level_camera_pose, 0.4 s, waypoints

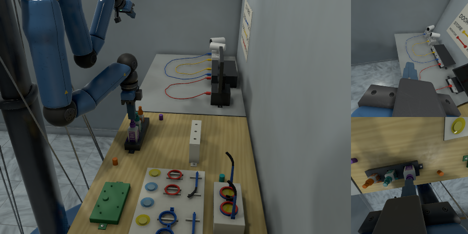R -177 624 1110, 1 100 0, -11 0 -99, 0. L -223 345 1691, 36 58 73, 90 0 -44, 0. Base. Camera 766, 0 49 87, 100 0 0
R456656528501600500489500401000 L444586673536558573590500456000 B500500500

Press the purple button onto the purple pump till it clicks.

R454651524500600499489499401037 L445586673536558573590500456000
